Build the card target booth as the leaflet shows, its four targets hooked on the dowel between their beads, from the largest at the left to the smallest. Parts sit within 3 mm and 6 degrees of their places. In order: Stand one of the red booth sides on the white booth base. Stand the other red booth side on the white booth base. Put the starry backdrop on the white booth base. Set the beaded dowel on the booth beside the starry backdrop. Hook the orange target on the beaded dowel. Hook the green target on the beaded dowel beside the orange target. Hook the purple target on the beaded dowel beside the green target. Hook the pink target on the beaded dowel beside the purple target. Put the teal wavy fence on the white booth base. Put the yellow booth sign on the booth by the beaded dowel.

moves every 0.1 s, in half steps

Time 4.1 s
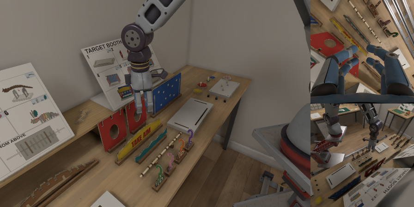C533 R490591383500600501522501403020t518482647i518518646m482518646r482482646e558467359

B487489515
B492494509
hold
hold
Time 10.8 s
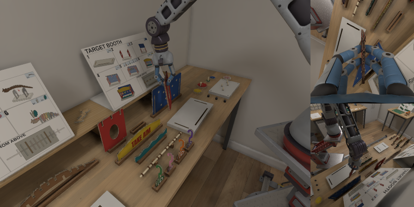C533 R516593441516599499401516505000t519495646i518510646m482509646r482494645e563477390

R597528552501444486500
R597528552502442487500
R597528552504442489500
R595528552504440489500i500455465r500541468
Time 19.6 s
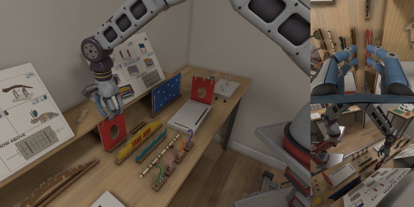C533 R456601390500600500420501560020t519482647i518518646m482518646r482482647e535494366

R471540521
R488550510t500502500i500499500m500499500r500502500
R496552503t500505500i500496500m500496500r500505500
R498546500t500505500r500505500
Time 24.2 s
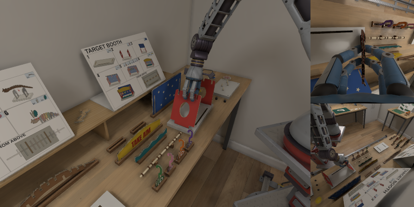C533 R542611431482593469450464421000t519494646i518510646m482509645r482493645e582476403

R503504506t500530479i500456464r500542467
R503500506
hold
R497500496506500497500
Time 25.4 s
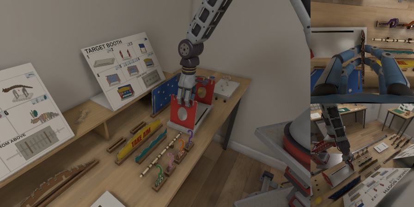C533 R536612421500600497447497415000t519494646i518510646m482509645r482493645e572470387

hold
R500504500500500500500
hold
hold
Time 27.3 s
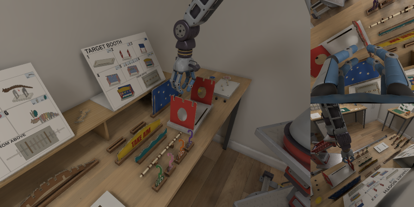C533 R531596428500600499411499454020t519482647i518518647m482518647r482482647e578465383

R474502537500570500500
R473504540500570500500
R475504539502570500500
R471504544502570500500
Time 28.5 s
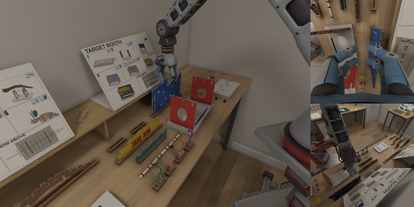C533 R516598452501600500420500561020t519482647i518518647m482518647r482482647e567479396

hold
hold
hold
hold
R488506510
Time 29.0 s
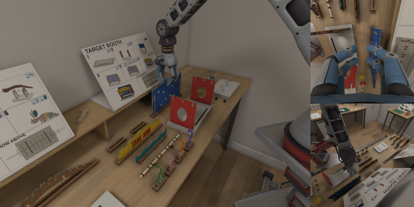C533 R516598452500600500421500561020t519482647i518518647m482518647r482482647e567479396

R475512521
R461522530
R455524533
R457530532
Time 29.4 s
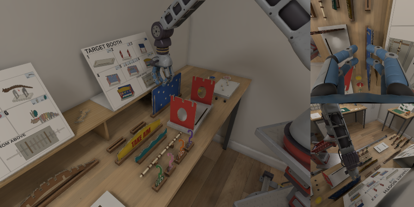C533 R509601457501600500421501561020t519482647i518518647m482518647r482482647e563486400

R468532524
R480538514
R491544506t500502500i500497500m500498500r500502500
R498542502t500505500i500494500m500495500r500505500
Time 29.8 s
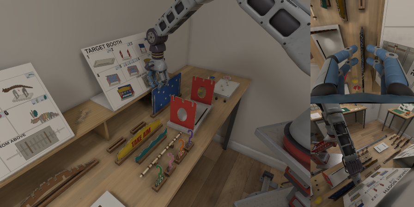C533 R504609460501600500421501561019t519482647i518518647m482518647r482482647e558493404

R500536500t500505500m500495500r500505500
R500520500t500505500i500494500m500495500r500506500
R500508500t500505500i500494500m500495500r500506500
Rt500505500i500494500m500495500r500506500
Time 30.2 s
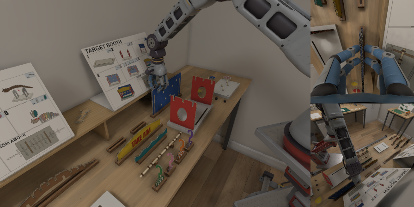C533 R504613460500600500421500561006t519489647i518511647m482512647r482488647e557496405

Rt500505500i500494500m500494500r500506500
Rt500500499i500499499m500497500r500501500
Rt500513493i500479489m500481490r500519490
Rt500526484i500463475m500465476r500535476
R500490500t500534477i500454463m500456464r500545463
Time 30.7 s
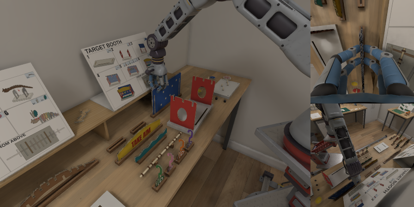C533 R504613460500600500421500561001t519491646i518508647m482508646r482492646e557496405

R500470500
R504442497500498500500m500457466r500544465
R508418490r500543465
R519402480500496500500
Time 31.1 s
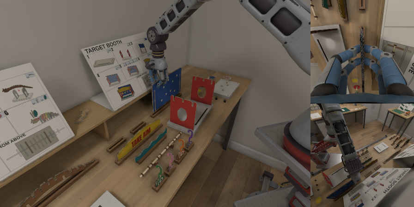C533 R505603460500600500420500560000t519492646i518508646m482508646r482492646e560490402

R527398471500496500500
R536400465500494500500
R540404460500494500500
R543406458500494498500
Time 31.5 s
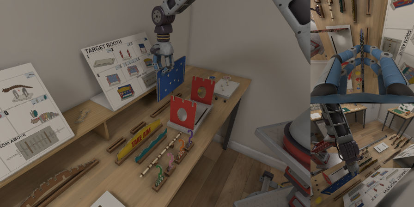C533 R512583453499600500418499557000t519492646i518508646m482508646r482492646e569475393

R543406456500494498500
R546416451
R553434446
R552460448
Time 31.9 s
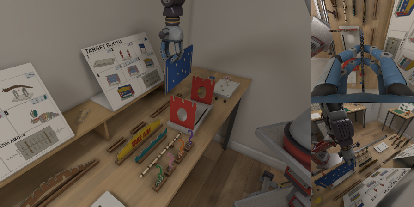C533 R521567443500600501417500555000t519492646i518508646m482508646r482492646e580463381

R543482458
R528496473
R514500487t499531479
hold
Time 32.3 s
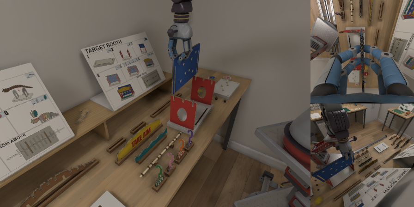C533 R527565437500600500417500555000t519492646i518508646m482508646r482492646e586459376

R500500500
hold
hold
R502510502
R504520501
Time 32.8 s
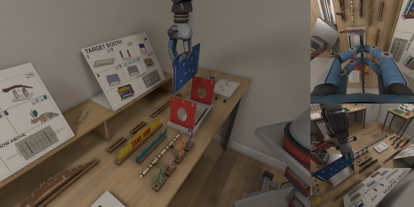C533 R528565437500600500417500555000t518492646i518508646m482508646r482492646e586459376

R506528501502500502500
R504526501
R504528501
R502536502
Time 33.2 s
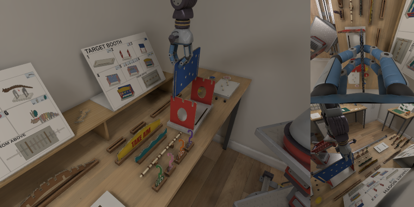C533 R529571437499600501417499555000t518492646i518508646m482508646r482492646e585460377

R502556502
R502576502
R500590500
R500592500
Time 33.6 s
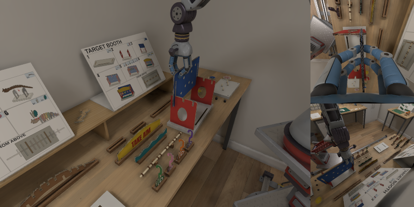C533 R529585437500600501417499555000t518492646i518508646m482508646r482492646e580464383

R500584500502500502500
R500572500
R502552500
R500538500500500500500
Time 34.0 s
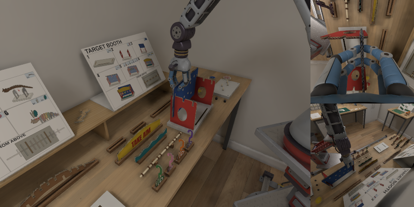C533 R529600437499600501417498555000t518492646i518508646m482508646r482492646e575469388

R500530500
R500532500
R500534500
R500532500
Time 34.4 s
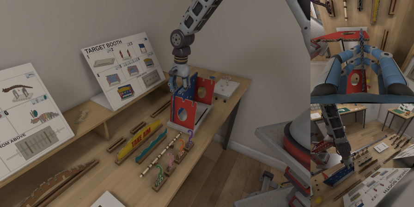C533 R529606437499600501417498555000t518492646i518508646m482508646r482492646e572472391

R500520500
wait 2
Rt500524486i500463475m500465476r500535477
Rt500509496i500486494m500486494r500513494
Rt500499500i500499500m500500501r500501500
Ri500501500m500501500r500499500
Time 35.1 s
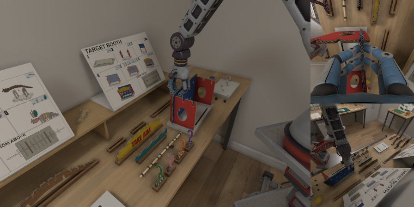C533 R529608437499600501417498555003t519490646i518509647m482509647r482491646e571473392

hold
R502500500t500500499i500500499m500500499r500500499
R500478500t500498499i500502499m500502499r500498499
R500456498t500492500i500508500m500507500r500493500
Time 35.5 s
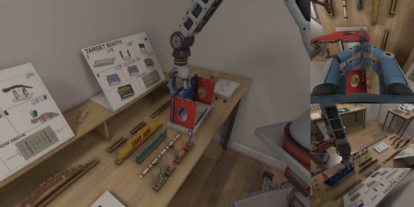C533 R529606437499600502417498555007t518489645i518511646m482511646r482489646e572473391

R494442491t500491501i500509500m500508500r500491500
R487444482500502500500t500494501i500506500m500506500r500494500
R476460468t500499501i500502500r500497501
R465478453500502498500
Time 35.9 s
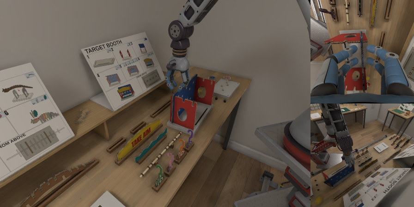C533 R526596433499600502417498556020t518482646i518518647m482518646r482482646e575468385

R453498433498504498500
R448514418
R453540411498504500500
R460560412500504500500
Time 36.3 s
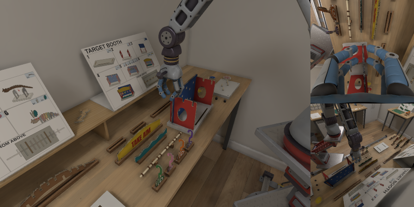C533 R516601417500600501419499558020t518482647i518518647m482518646r482482647e569468379

R468574414
R472578416498502500500
R474580415498502500500
R474580415
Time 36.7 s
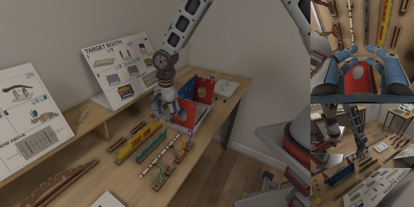C533 R510616400500600501420500560020t518482647i518518647m482518646r482482647e558474375

R477576417500502500500
R480572422
R482558436498502500500
R488540455
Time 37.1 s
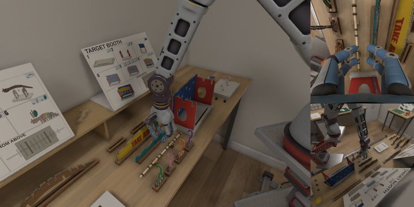C533 R506630385500600500420500560020t518482647i518518647m482518646r482482647e546482370

R494520479
hold
hold
R498498500
hold
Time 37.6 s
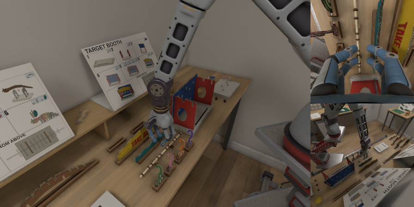C533 R505631383500600500420500561020t518482647i518518647m482518646r482482647e544484369

hold
hold
R508520501
R516542501
R520558500
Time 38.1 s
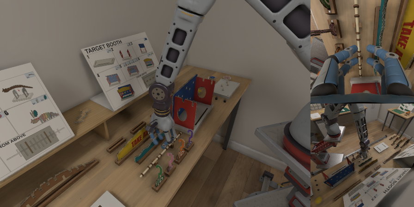C533 R507636384500600500420500561020t518482647i518518647m482518646r482482647e543486370

R518558499500498500500t500502500i500498500m500499501r500503500
R514550497t500505500i500495500m500496501r500506500
R508536497t500505500m500496500
R502518498t500505500i500495500m500494500r500506500
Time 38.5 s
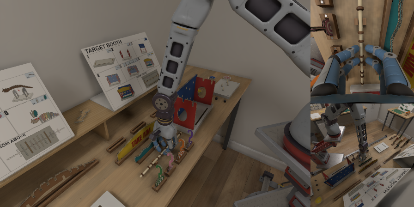C533 R509645383500600500420500560011t518487647i518514647m482515647r482486647e538493372

R500508500t500504500i500495500m500494500r500505500
Rt500501499i500499499m500499499r500502499
Rt500503498i500496498m500496498r500506497
hold
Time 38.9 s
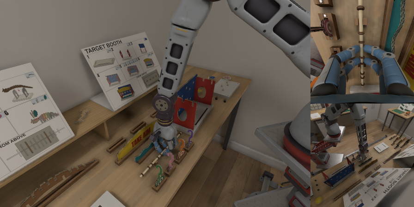C533 R510646383500600500420500560006t518489646i518510646m482511646r482488647e537494372

Rt500504499i500496499m500496499r500507498
Rt500504499i500496499
R498486502
R494466503
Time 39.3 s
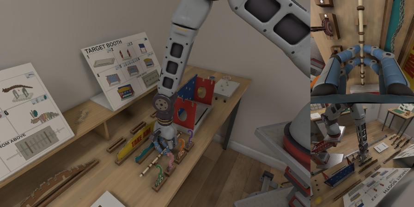C533 R510644383500600500420500560004t518489646i518509646m482510646r482489647e538493372

R489436508r500507497
R486410511500498500500t500503499i500497499m500498499
R488390514t500502500r500503499
R491382516500496500500t500498502i500503502m500502502r500496502
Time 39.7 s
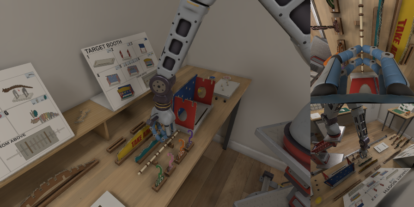C533 R507626385500600500419500559000t518493646i518507645m482508645r482494645e547482369

R496382521t500499500i500500501m500499500r500501500
R503384528502496500500t500498500i500502501m500501501r500497501
R519396539502496502500
R540412554503494504500t500499501
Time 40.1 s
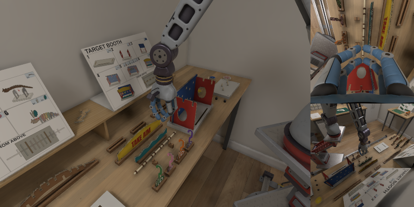C533 R509604392499600501418498557002t518490646i518509646m482509646r482492646e561468366

R560438570503496504500
R570464583505498505500
R573486590505498505500
R574496592505498507500
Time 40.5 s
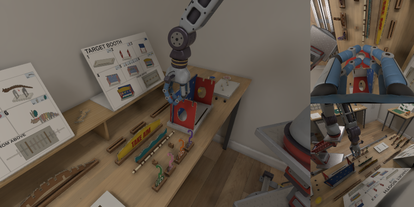C533 R523597409494600504417493555003t518490647i518509646m482509646r482491646e575462371

R572502595505500507500
R572506595507500507500
R570512595507500507500
R568512593507500507500
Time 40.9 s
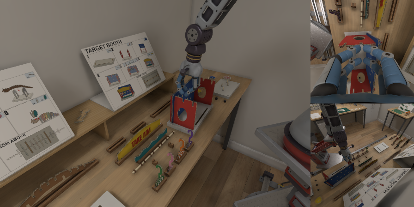C533 R537598428489599507417487554003t518490647i518509646m482509646r482491646e583461379

R559510581505500507500
R544506561505500505500
R527504538
hold
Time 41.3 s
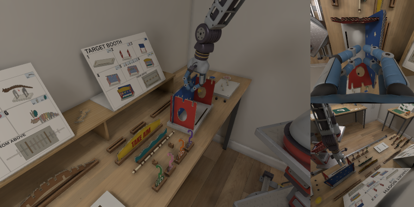C533 R546600439486599510417483554003t518490647i518509646m482509646r482491646e587462386

R503500504
hold
R500500500
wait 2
R487496484t500497499i500504500m500504500r500496500
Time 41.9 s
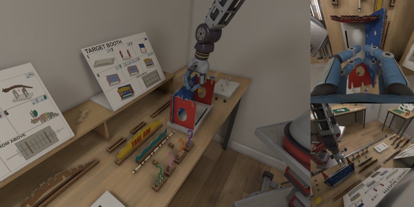C533 R546600439486599510417483554003t518490647i518509646m482509646r482491646e587463386

R473492464500502498500t500493499i500507500m500507500r500492500
R454490439497504496500t500492500i500508500m500508500r500492500
R442492425495504495500
R432500415495504495500
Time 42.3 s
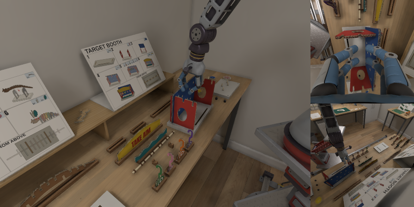C533 R537598428488599509418485556018t518483646i518517646m482517646r482483646e584461380

R429508411495504495500
R427520414495504495500
R428530416495504495500
R428542420495502495500
